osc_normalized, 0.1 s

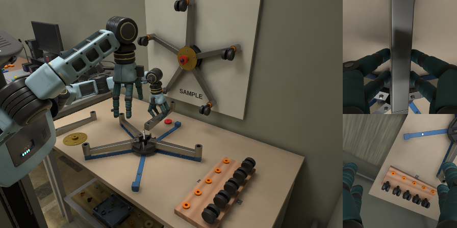R 475 35 398, 0 0 -100, 0 100 0, 112, tips 19 -66 131, 19 66 131, -19 66 131, -19 -66 131. L 475 474 120, 9 -2 -100, 93 -36 9, 19, tips 18 18 129, 19 -18 131, -19 -19 130, -19 18 130. Base. Camera 711 -611 715, -14 87 -46, 99 15 -1

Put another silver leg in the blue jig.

[0.000, 0.000, 0.000, 0.000, 0.000, 0.000, -1.00, 0.000, 0.000, 0.000, 0.000, 0.000, 0.000, 0.000, 0.000, 0.000, 0.000, 0.000, 0.000, 0.028, -0.001, -0.029, 0.006, 0.003, -0.056, 0.92, 0.000, 0.000, 0.000, 0.000, 0.000, 0.000, 0.000, 0.000, 0.000, 0.000, 0.000, 0.000, 0.000, 0.000, 0.000]
